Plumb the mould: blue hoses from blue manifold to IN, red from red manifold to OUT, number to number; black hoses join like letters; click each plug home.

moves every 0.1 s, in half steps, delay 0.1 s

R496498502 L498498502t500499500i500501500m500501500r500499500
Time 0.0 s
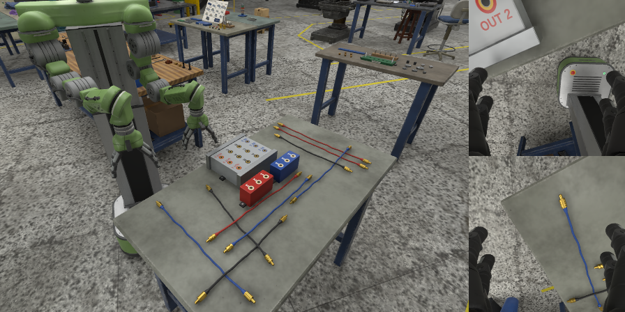C538 R411658436500600500593500538126t518426647i518574647m482574647r482426647e356610489 L457686516500600500407500463126t518574647i518426647m482426647r482574647e404644568

R490502499496498502500t500506500i500494500m500494500r500506500 L508496495498500500500t500494500i500506500m500506500r500494500
R478506497490498503500t500512500i500489500m500489500r500511500 L527492482494500498500t500488500i500512500m500512500r500488500
R462516494482494507500t500511500i500489500m500489500r500511500 L546488469490500495500t500489500i500512500m500512500r500488500
R448522493473488512500t500509499i500489499m500489499r500511499 L557486464484500493500t500491500i500511500m500511500r500489500
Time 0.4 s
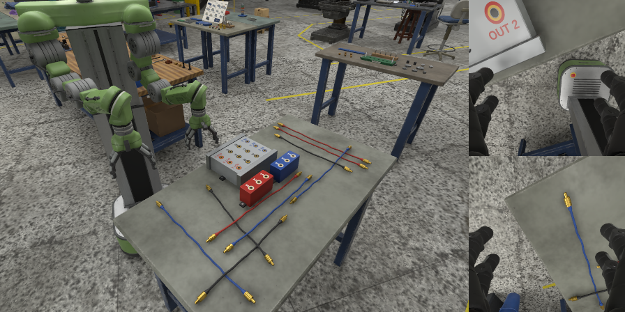C538 R407660435497600493592505539111t518437647i518564647m482564647r482436647e354614491 L463685512501600497407500463110t518563647i518437647m482437647r482563647e407643565

R448522495473488512500t500506500i500489500m500489500r500511500 L557486464482500493500t500494500i500511500m500511500r500489500
R458514497477490509500t500505500i500489500m500489500r500511500 L550486467486500493500t500495500i500511500m500511500r500489500
R474506498488494505500t500506500i500488500m500488500r500512500 L534488478492500495500t500495500i500511500m500511500r500489500
R488502499496498504500t500507500i500489500m500489500r500511500 L513494491t500493500i500511500m500511500r500489500
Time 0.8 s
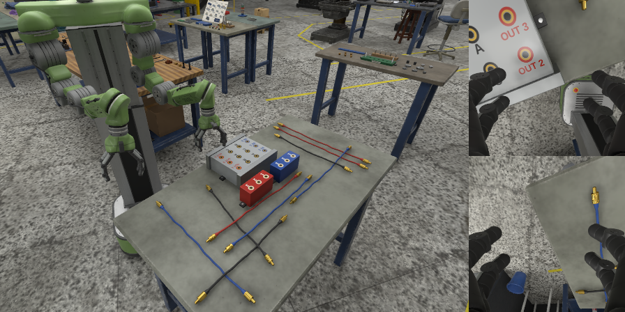C538 R400663433493597477588517544094t518443647i518553647m482553647r482447647e350622497 L473683506505599488407500463093t518557647i518448647m482448647r482552647e413644562

Rt500508500i500489500m500489500r500511500 L500498498498500498500t500492500i500511500m500511500r500489500
Rt500508500i500488500m500488500r500512500 Lt500491500i500512500m500512500r500488500
Rt500508500i500495500m500495500r500505500 Lt500491500i500505500m500505500r500495500
Rt500509500i500495500m500495500r500505500 Lt500491500i500505500m500505500r500495500
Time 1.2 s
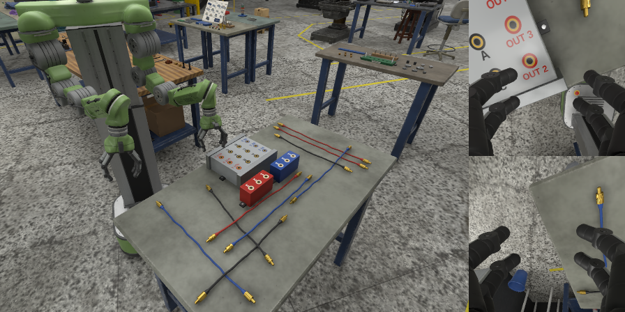C538 R399663433492597477588518544071t518453647i518539647m482539647r482461647e349623498 L474683505505599487407500463070t518547647i518461647m482461647r482539647e414644561

Rt500509500i500497500m500497500r500503500 Lt500492500i500503500m500503500r500497500
R494498504t500499500i500499500m500499500r500501500 L494498504t500496500
R494498504t500512498i500479496m500479496r500521496 Lt500495500
Rt500502500i500499500m500499500r500501500 Lt500496499i500506499m500506499r500494499
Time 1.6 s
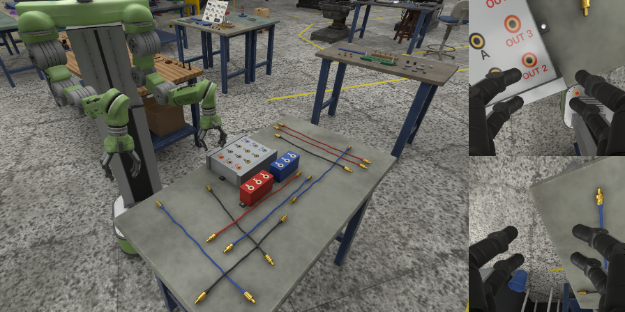C538 R399663433491597477588518544061t518459647i518536647m482536647r482464647e349623498 L474683505505599487407500463058t518539647i518464647m482464647r482536647e414644561

Rt500505500 Lt500486497i500520495m500520495r500480495
Lt500497499i500504499m500504499r500496499
Ri500504500m500504500r500496500 Lt500502501i500495501m500495501r500505501
B503502502
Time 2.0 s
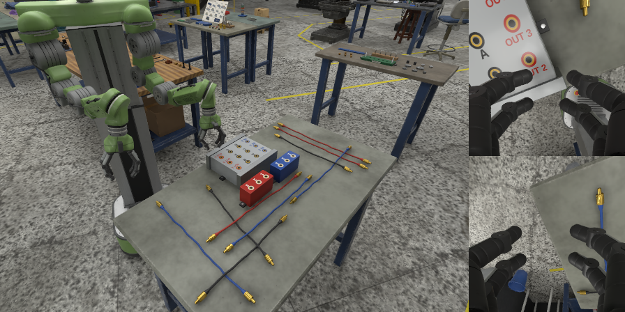C538 R399663433491597477588518544053t518465647i518534647m482534647r482466647e349623498 L473683505505599487407500463039t518530645i518475645m482475645r482525645e414644561

Li500493501m500493501r500507501 B509507506
Lt500501500 B516512510
B523517514
B530522518
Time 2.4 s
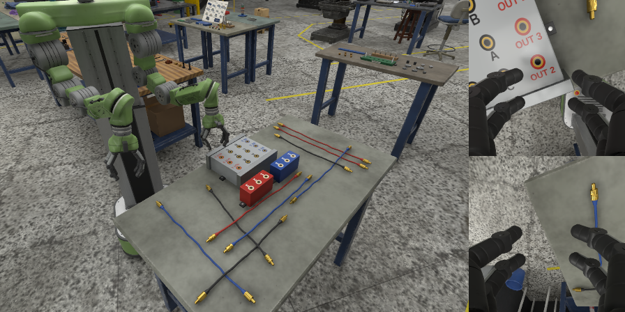C538 R405663432492597477587518546053t518465647i518535646m482535646r482465646e354623496 L478682506506599487408501461053t518535647i518466647m482466647r482534647e418644560

B535526521
L504500500 B540530524
B544534527
B549537530
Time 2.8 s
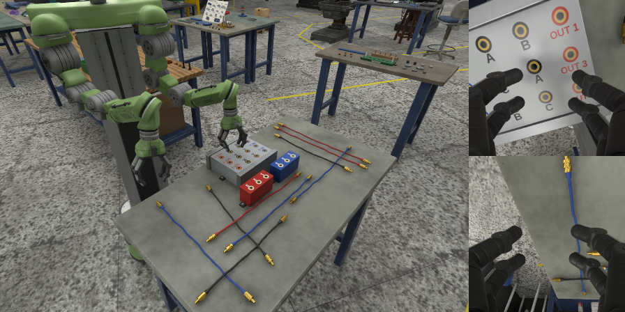C538 R431663426494597476584518551053t518465647i518535646m482535646r482465646e373623488 L500682504507599488411500455054t518535647i518465646m482465646r482535646e433644556

B551539532
B553541534
B555542535
B556543535
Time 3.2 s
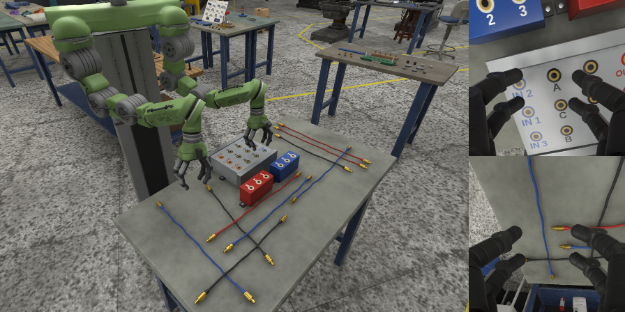C538 R469663422496597476579518559053t518465647i518535646m482535646r482465646e404623479 L530682506508599488415500447054t518535647i518465646m482465646r482535646e458644551

B556543535
B555542534
B554540533
B551539532
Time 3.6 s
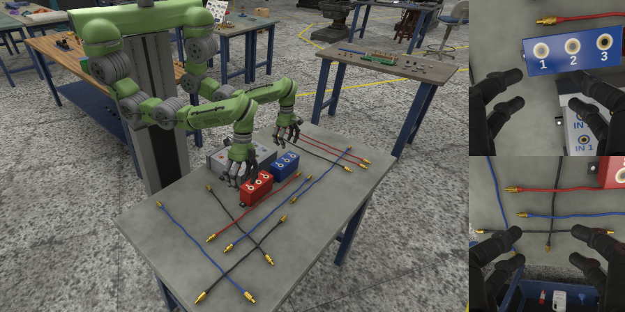C538 R510663422498597475572518567053t518465647i518535646m482535646r482465646e439623471 L562683512509599489421500439054t518535647i518465646m482465646r482535646e485644549

B548537530
B544533527
B539529524
B533525521
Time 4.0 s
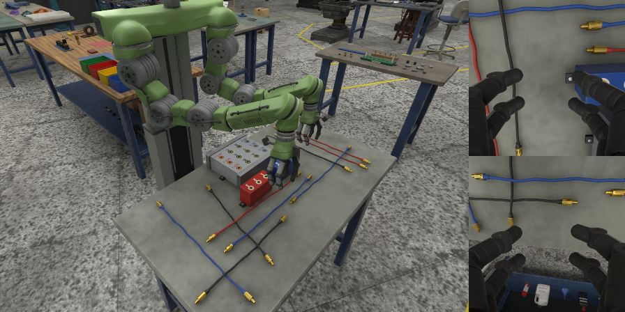C538 R547663425500597475566518573053t518465647i518535646m482535646r482465646e476623467 L591683519509599490427500432054t518535647i518465646m482465646r482535646e514644550

B528521518
B522516514
B516512509
B509507505
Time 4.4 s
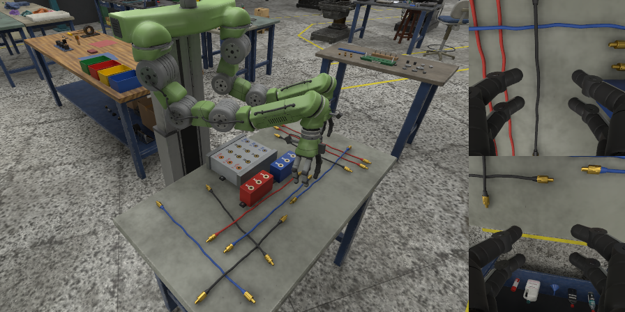C538 R562663427501597475563518576053t518465647i518535646m482535646r482465646e489623467 L602683523510599490430500429054t518535647i518465646m482465646r482535646e523644551

hold
hold
hold
hold
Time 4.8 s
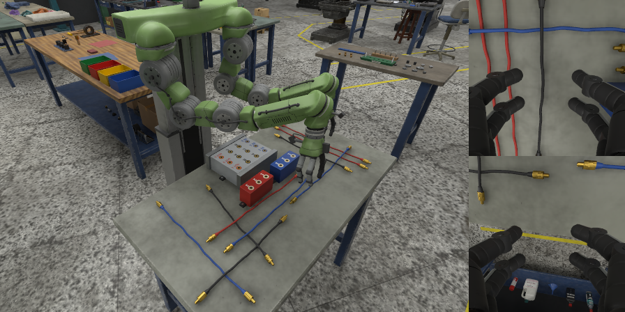C538 R564663428502597475563518576053t518465647i518535646m482535646r482465646e492623467 L603682524510599490430500428054t518535647i518465646m482465646r482535646e526644551

hold
hold
hold
R494502498498500500500 L494498496
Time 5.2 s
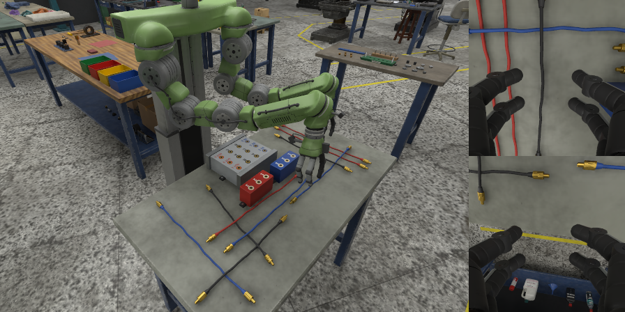C538 R565663428501597475563518576053t518465647i518535646m482535646r482465646e493623467 L604683524510599490430500428054t518535647i518465646m482465646r482535646e527644551

R487514483490494505500 L480500475500502500500
R480530467481486511500 L465504452500506500500
R475550452471478518500 L460506439500510502500
R470566444464472524500 L464504436502512502500
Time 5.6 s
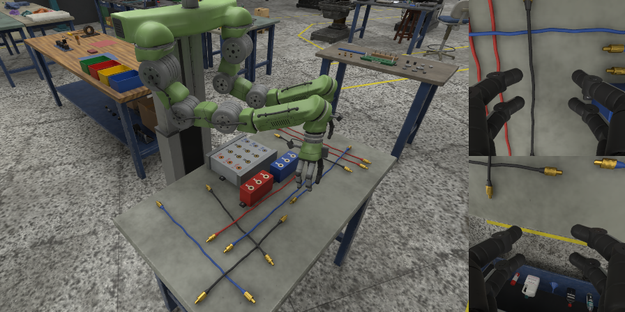C538 R562669421497593464554532578054t518465647i518535646m482535646r482465646e492627468 L599684516509599490428500431054t518535647i518465646m482465646r482535646e524644549

R468568438460466529500 L468506440502514502500
R468564432460464531500 L469506446500516504500
R469554428460462531500 L469506450500518504500
R469544428460460531500 L471504452500518502500
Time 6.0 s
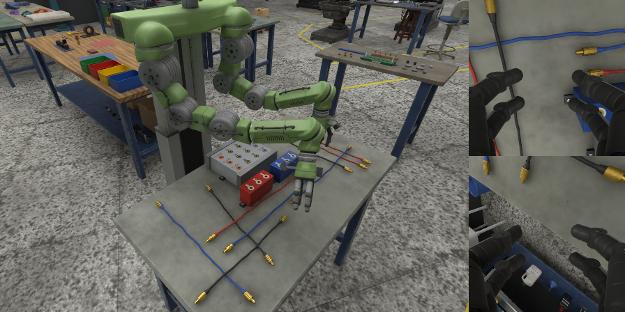C538 R557681409491581441528558576053t518465647i518535646m482535646r482465646e489634469 L594685505506599491421499438054t518535647i518465646m482465646r482535646e524644546

R471536426460460531500 L471504454502518502500
R475530424460460531500e482530499 L471504454502518502500e507504480
R481522425462458532500e470532496 L471504454502518504500
R485518429464458534500e468536494 L473506454500518502500
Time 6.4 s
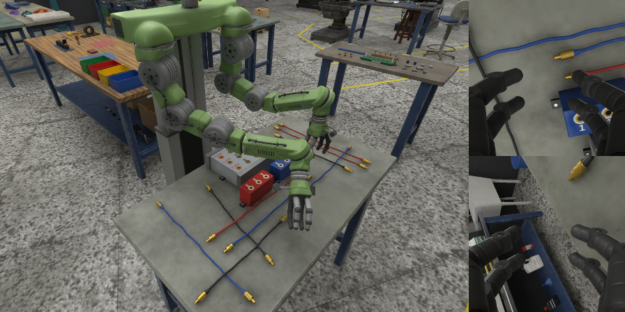C538 R552688393495560420492580560053t518465647i518535646m482535646r482465646e484643469 L588686495503600491414499449054t518535647i518465646m482465646r482535646e524644543

R487514431464458534500 L473506456502520502500
R492506433466456534500 L473504458502520502500
R496502438466456536500 L471504458502522502500
R496504442468456536500 L471506456502522502500
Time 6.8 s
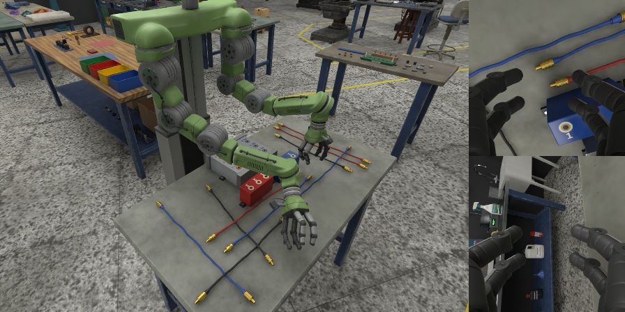C538 R551690378509539408457585532053t518465647i518535646m482535646r482465646e477650467 L583688486501600493408498462054t518535647i518465646m482465646r482535646e525644539

R498504446470456536500 L471504456502522502500
R501502448470454536500 L471504456502520502500
R503502454470454536500 L469506458502522502500
R501502458472454536500 L469506458500522500500
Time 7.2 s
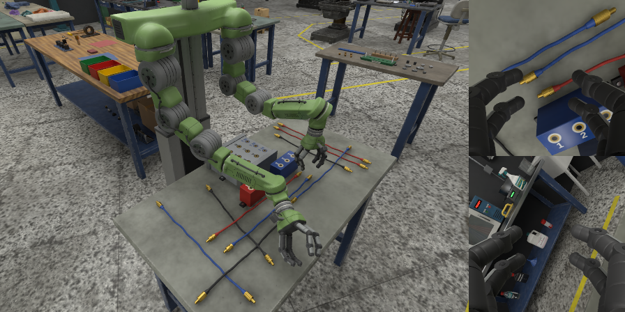C538 R553691366533522408430571492053t518465647i518535646m482535646r482465646e469655463 L576689475498600495402497479054t518535647i518465646m482465646r482535646e525643533

R498502464473454538500 L469506458500522500500
R496504468473454538500 L469506458502522500500
R494506472475454538500 L469504458502524500500
R490506475475454538500 L469504458502524500500
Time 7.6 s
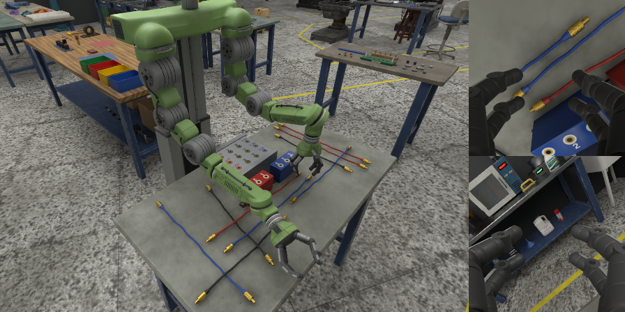C538 R553692360553518417422549461054t518465647i518535646m482535646r482465646e465656460 L571691467497600497400497493054t518535647i518465646m482465646r482535646e525643529

R485508479475454540500 L467504458502524500500
R479508483477456541500 L467504458502524500500
R473508486479456541500 L467504460500524500500
R467512490481456541500 L469502460500522500500
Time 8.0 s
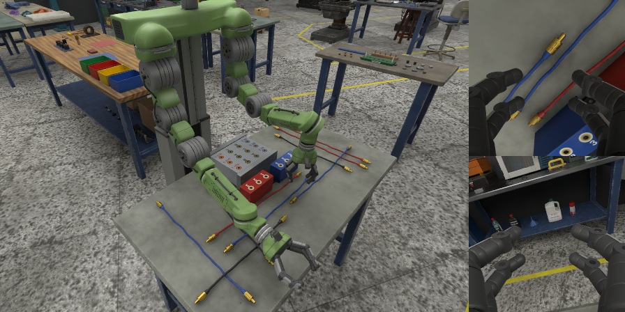C538 R551694356571524433430518431053t518465647i518535646m482535646r482465646e460655455 L564692458497600499401497510054t518535647i518465646m482465646r482535646e524642523

R460514493483454543500 L466504462500522500500
R454514495483456543500 L467502460500522500500
R444516496483456545500 L468504462500522498500
R438516498485456545500 L468502462500522498500
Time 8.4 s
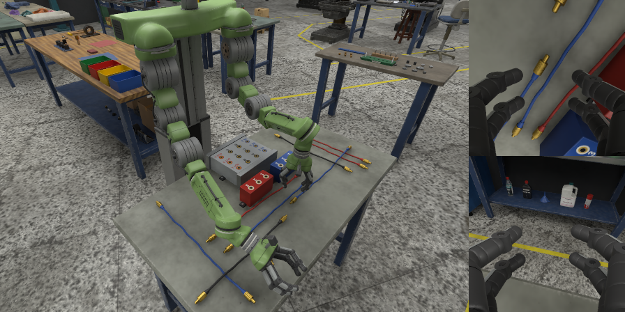C538 R541699354579542456458486411053t518465647i518535646m482535646r482465646e455650447 L557693448497600501404497528054t518535647i518465646m482465646r482535646e523641516

R430514499487458547500 L468502462500522498500
R426512501489458547500 L468500462500522500500
R420510503491458548500 L470502466500522500500
R416504502493460550500 L470502466500520498500
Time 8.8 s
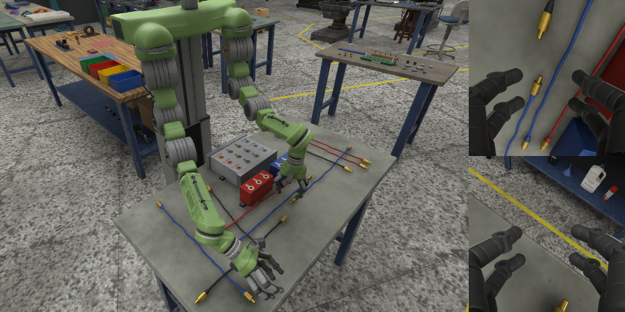C538 R527702354574561472489470405053t518465647i518535646m482535646r482465646e452646442 L551694441498600502409497541054t518535647i518465646m482465646r482535646e522639511

R412502504493460550500 L470502466500520498500
R410496504495460550500 L470500466498520498500
R407492506497462552500 L472500468498518500500
R409484506497464552500 L474502470498516500500
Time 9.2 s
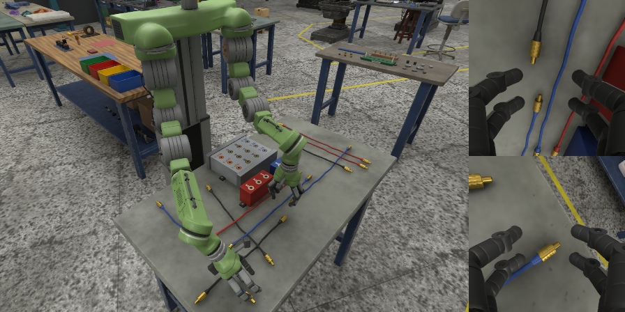C538 R508704354555583487527468409053t518465647i518535646m482535646r482465646e449640436 L545694433500600502416498554054t518535647i518465646m482465646r482535646e520638506

R411480506497464552500 L474502470498516498500
R415476508499464550500 L474502472498516498500
R421470509501466550500 L476504474498516498500
R429472509503468548500 L479508477498514500500
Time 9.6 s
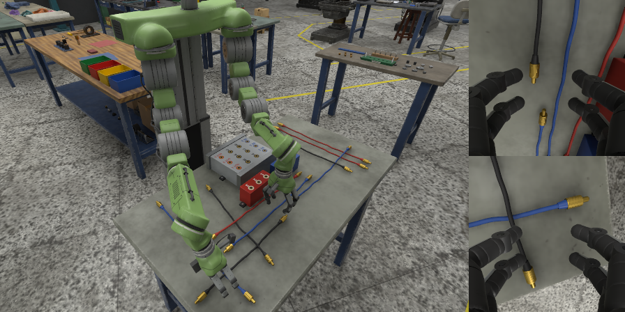C538 R488700355525597495558481421053t518465647i518535646m482535646r482465646e449633433 L540695426501600502423499563054t518535647i518465646m482465646r482535646e518636500

R445480508503474540500 L485510483500510500500
R459492509504482528500 L491510491500506500500
R478498507501490516500 L494508498
hold
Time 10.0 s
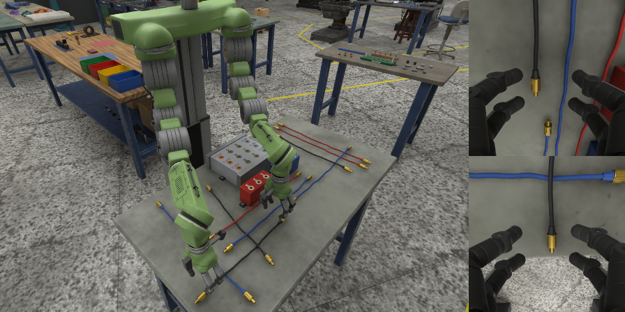C538 R476698356500600499573499431053t518465647i518535646m482535646r482465646e451629431 L537698423501600502427499568054t518535647i518465646m482465646r482535646e517635497

R502498504500500502500
L500498504
R502498504
hold
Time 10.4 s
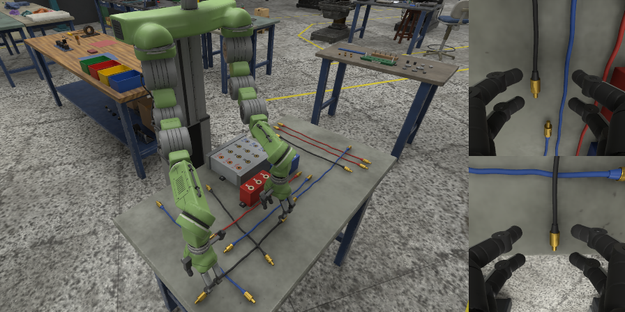C538 R476698357499600499573500432053t518465647i518535646m482535646r482465646e452628430 L537698422501600502427500568054t518535647i518465646m482465646r482535646e517635497

hold
hold
L500498506
R502496506 L501498508
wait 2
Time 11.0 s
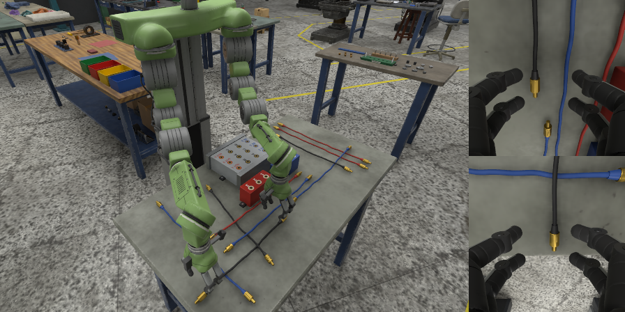C538 R476698357499600499573500432053t518465647i518535646m482535646r482465646e452628431 L537698423501600502427500568054t518535647i518465646m482465646r482535646e517635497

R502498504
hold
R502504502t500504500i500496500m500496500r500504500 L504504500t500495500i500504500m500504500r500496500
R504518498t500510500i500490500m500490500r500510500 L512520495t500490500i500510500m500510500r500490500
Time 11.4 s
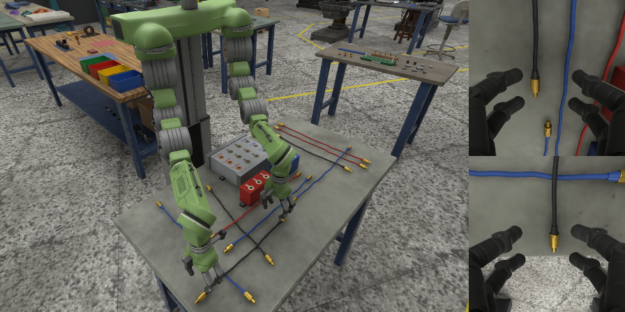C538 R476698357499600499573500432052t518466647i518534646m482534646r482466646e452629431 L538698423501600502427500568053t518534647i518466647m482466647r482534646e517635497

R508534495498502500500t500512500i500488500m500488500r500512500 L519536489t500488500i500512500m500512500r500488500
R509552493498504500500t500506500i500493500m500494500r500507500 L519546489498500500500t500497499i500504499m500504499r500496499
R508560495t500517494i500476492m500476492r500524492 L515548491t500482494i500525492m500525492r500475492
R504554496t500503500i500498500m500497500r500502500 L506548498t500496500i500503500m500503500r500497500
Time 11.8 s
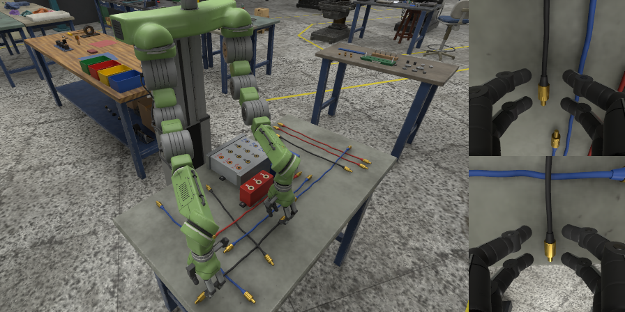C538 R478707355499600499572500431032t518476647i518524646m482524646r482476646e453630429 L541706420501600501427500568034t518525646i518475646m482475646r482525646e519635494

R502540500t500511497i500485495m500484495r500515495 L502544502t500489497i500516495m500516495r500484495
R500528504t500494503i500508504m500507504r500492504 L500536504t500505503i500493504m500493504r500507504
R500518506 L500524504t500504502
R500512506t500494502m500508503r500492503 L500516506m500492503r500508503
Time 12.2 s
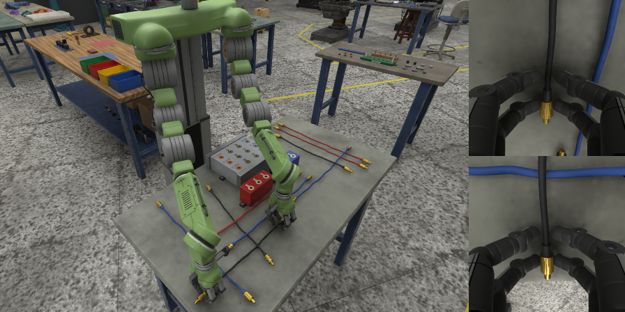C538 R479714354499600498572500431015t518484645i518515645m482516645r482483645e454633427 L542714420501600501427500568015t518517645i518485645m482484645r482516645e520636492

Rt500495502 Li500495501m500495501
Rt500495502i500505502 Lt500504501i500495501m500495501r500506501
Rt500495502i500505501m500503500r500495501 Lt500505502i500494502
Rt500501501i500498501m500496500r500503501 Lt500498501i500502501m500503501r500498501
